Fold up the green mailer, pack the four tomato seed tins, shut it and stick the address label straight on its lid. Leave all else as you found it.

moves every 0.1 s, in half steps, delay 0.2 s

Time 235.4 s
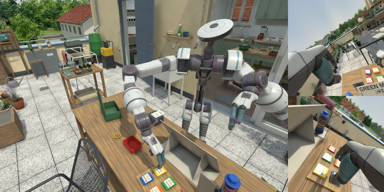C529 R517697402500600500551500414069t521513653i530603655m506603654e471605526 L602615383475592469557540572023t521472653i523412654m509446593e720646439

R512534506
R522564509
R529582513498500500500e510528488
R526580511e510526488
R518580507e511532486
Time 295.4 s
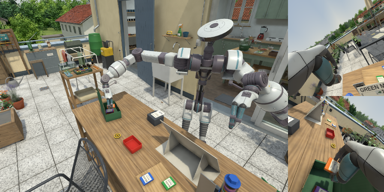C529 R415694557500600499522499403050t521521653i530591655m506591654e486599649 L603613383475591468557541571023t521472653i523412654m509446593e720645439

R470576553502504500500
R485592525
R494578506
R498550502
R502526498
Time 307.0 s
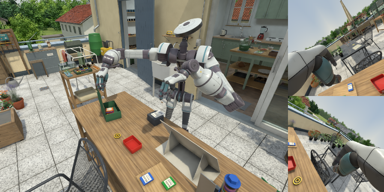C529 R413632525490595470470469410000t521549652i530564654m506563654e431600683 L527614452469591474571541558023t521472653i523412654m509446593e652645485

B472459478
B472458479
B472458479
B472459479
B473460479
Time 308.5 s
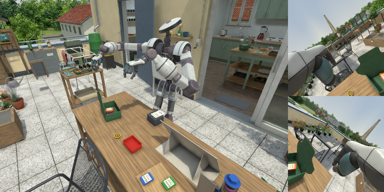C529 R371632633484595473451469419000t521549652i530564654m506563654e423600780 L468613538464591481581541541023t521472653i523412654m509446593e598645540

B481473486
B483475487
B485476488
B486478489
B487481490
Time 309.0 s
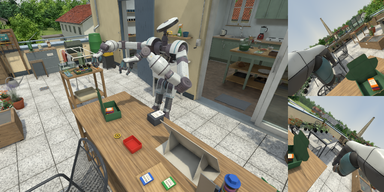C529 R365632664483595474446468422000t521549652i530564654m506563654e425600809 L455613563463591483584541536023t521472653i523412654m509446593e584645559

B489483491
B490485492
B492487493
B493490495
B495492496
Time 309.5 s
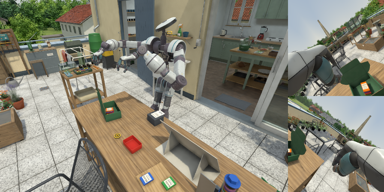C529 R361632681482595474444469423000t521549652i530564654m506563654e426600824 L448613578462591485585541534023t521472653i523412654m509446593e578645569

B496495497
B498497499
hold
hold
hold
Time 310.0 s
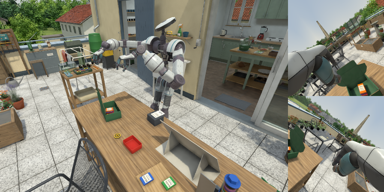C529 R360632687482595475443469424000t521549652i530564654m506563654e427600828 L446613583462591485585541533023t521472653i523412654m509446593e576645572

hold
hold
hold
R518500459498506502500 L511522468500510500500t500496500i500502500
R535504417496510506500 L519550431500520498500i500503500
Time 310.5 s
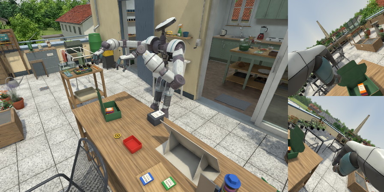C529 R360632687482595475443469424000t521549652i530564654m506563654e427600827 L446613582462591485585541533023t521472653i523412654m509446593e576645571

R548510386494512508500 L526570407502524498500i500503500
R548510384494514508500 L526570403502524500500i500501500
R544510390496514506500e457524412 L524568409500522500500t501491498i501508498m500500497
R542512398496514506500e458524406 L523566415500522500500t500499500i500502500m500500499
R542510400494514508500e462526399 L521564417500524500500t500497500i500503500
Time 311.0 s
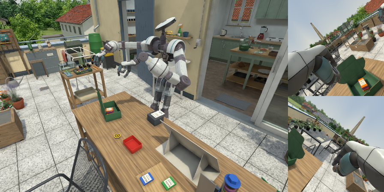C529 R370634664475593473438463431000t521549652i530564654m506563654e417606809 L452627564461592492590540517017t521468653i523415654m509446593e594648571

R544514398494512506500e466532393 L521570415502524498500t501491498i501508498m500500497
R544510392494512506500e470530387 L523568411500522498500t500502501i500498501m500500501
R544510392494514508500e475530381 L523570413500522498500t499506501i499496501
R544512394496514508500e481530377 L519574419500522498500
R544512396496514508500e489528374 L513576427500520498500
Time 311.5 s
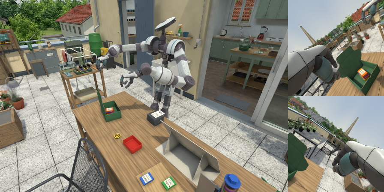C529 R381636638467590472432456441000t521549652i530564654m506563654e409613781 L457645543462592500592538498009t522462652i523419654m509446591e600649572

R542512396496512508500e497526372 L502588444500514498500t500501500
R544512396494512506500e503524372 L492598460498508500500
R544514396494514506500e509522372 L485606477
R544514396494514508500e517520371 L483600487
R544508394494512508500e525516371 L488560494
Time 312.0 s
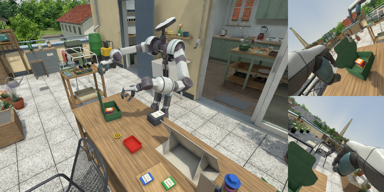C529 R391638613459587473429451450000t521549652i530564654m506563654e408619755 L459665529462592506591538485016t521468653i523417654m509446593e595653574

R542512396496512508500e531514373 L496522498
R532516395496512506500e537514376 L502502500500500498500
R516520395496512506500e542512386 L502500502
R484528401496508504500e538508406
R459534414e533506431
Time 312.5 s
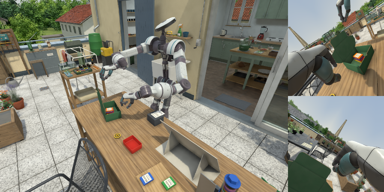C529 R401642586451583474426445461000t521549652i530564654m506563654e415623722 L457679527463593506591538485016t521468653i523417654m509446593e592658577

R456528442e520506459
R469514471e511502482
R486506493
R494500500
hold
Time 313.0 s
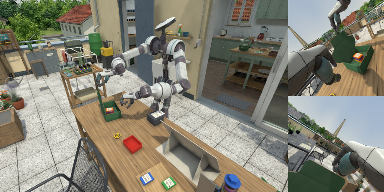C529 R395648566449582476426443464000t521549652i530564654m506563654e422624704 L457679527463593506592537485016t521468653i523417654m509446593e592658577

hold
hold
hold
R498500500
R498502500 L498500502
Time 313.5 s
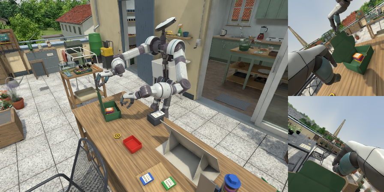C529 R395648566449582475426443464000t521549652i530564654m506563654e422625705 L457679527463593506592537485016t521468653i523417654m509446593e592658577

hold
hold
hold
hold
R498516498
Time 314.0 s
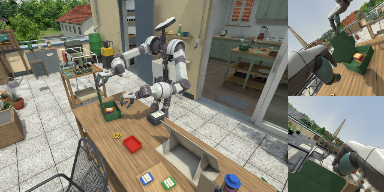C529 R394649566449582475426443464000t521549652i530564654m506563654e422625705 L457679527463593506592537485016t521468653i523417654m509446593e592658577

R496530496500498502500
R498528498
hold
R500498500
hold
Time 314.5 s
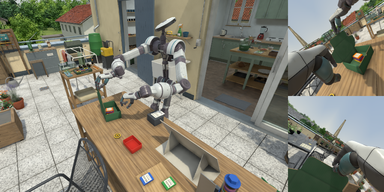C529 R394653566448582474427442464000t521549652i530564654m506563654e423627705 L456679527463593506592537485016t521468653i523417654m509446593e592658577

hold
hold
hold
R502502500
hold
hold
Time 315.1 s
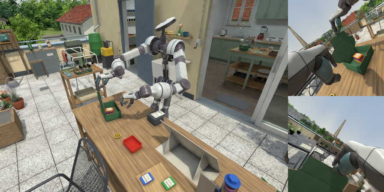C529 R394653566448582474427442464000t521549652i530564654m506563654e423627705 L457679527463593506592537485016t521468653i523417654m509446593e592658577

hold
hold
R500504500
R500508500
R500512500
R500512500
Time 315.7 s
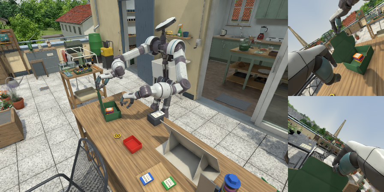C529 R394654566448582474427442464000t521549652i530564654m506563654e423628705 L457679527463593506592537485016t521468653i523417654m509446593e592658577

R500512500
R500498500i500497499m500498500
R500494500m500498500
Rm500499500
hold
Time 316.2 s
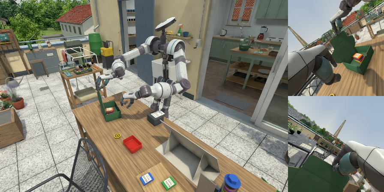C529 R394655566448581474427442464000t521549652i530564654m506563654e423628705 L457679527463593506592537485016t521468653i523417654m509446593e592658577

hold
hold
R500498500
hold
R500504498
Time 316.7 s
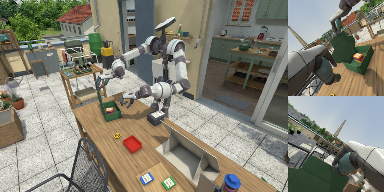C529 R394654566448582474427442464000t521549652i530564654m506563654e423628705 L457679527463593506592537485016t521468653i523417654m509446593e592658577

R500510498
R500514500500500498500
R500500500500500500500m500499500
R500494500500500500500
R498494500
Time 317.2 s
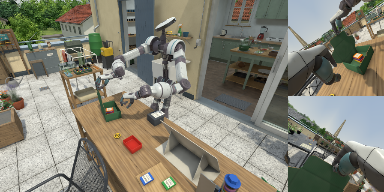C529 R394655566448582474427442464000t521549652i530564654m506564655e424629705 L457679527463593506592537485016t521468653i523417654m509446593e592658577

hold
hold
hold
R500498500
R500498500
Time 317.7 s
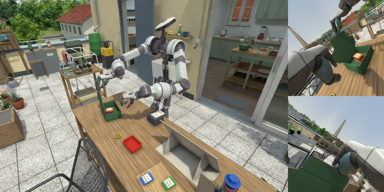C529 R394654566448582474427442464000t521549652i530564654m506563654e423629705 L457679527463593506592537485016t521468653i523417654m509446593e592658577

R500502500500500498500
R500508500
R500510500
R500512500
R500496500
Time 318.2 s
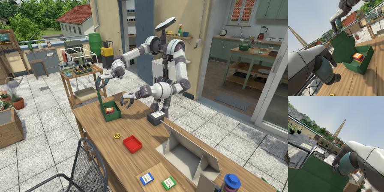C529 R394655566449582474427443464000t521549652i530564654m506563654e424629705 L457679527463593506592537485016t521468653i523417654m509446593e592658577

R500494500
Ri499498499m500500499
hold
hold
hold
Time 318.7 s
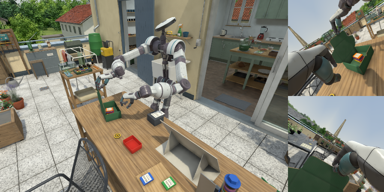C529 R394654566449582474426443464000t521549652i530564654m506563654e423629705 L457679527463593506592537485016t521468653i523417654m509446593e592658577

R498498500
R496504500
R504506502500500502500
R514508507
R522506511500500502500
